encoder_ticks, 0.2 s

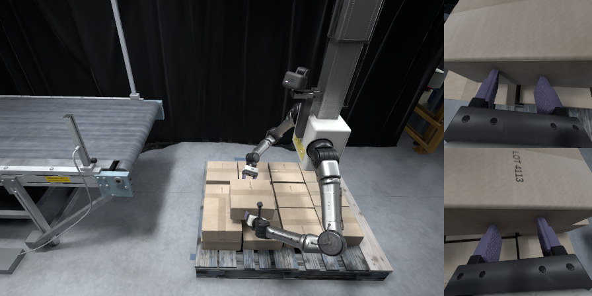R joints 13 35 -54 114 61 -38 121, 351 -20 470, 18 84 -51, 94 0 34, 60. L joints -2 60 -33 109 112 -41 74, 351 256 472, 18 -84 -51, -94 0 -33, 60. Torso joints 25. Base. Camera 532 1148 1621, 0 -80 -60, -100 -1 2
2195,2448,1438,3346,2737,1613,3429,60,2022,2735,1678,3288,3324,1580,2895,60,25,0,0,2048

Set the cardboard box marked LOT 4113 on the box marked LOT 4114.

2197,2429,1433,3342,2728,1612,3436,60,2028,2722,1668,3297,3312,1590,2908,60,26,0,0,2048
